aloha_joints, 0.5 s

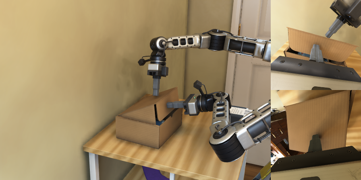R joints 96 19 -94 59 -67 79 48, 566 -59 172, -2 34 -94, -18 -93 -33, 0. L joints 55 24 -84 118 -19 -82 82, 496 2 149, 96 -17 -22, -18 -98 0, 0. Torso joints 359. Base. Camera 337 1217 652, 23 -91 -34, -97 -24 0
[0.962, 0.420, -1.471, 2.055, -0.323, -1.425, 1.423, 0.00, 1.677, 0.329, -1.649, 1.026, -1.177, 1.379, 0.843, 0.00, 0.359, 0.000, 0.000, 0.000]

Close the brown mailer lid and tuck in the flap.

[0.958, 0.412, -1.476, 2.026, -0.353, -1.402, 1.436, 0.00, 1.669, 0.328, -1.649, 1.031, -1.175, 1.370, 0.846, 0.00, 0.358, 0.000, 0.000, -0.001]
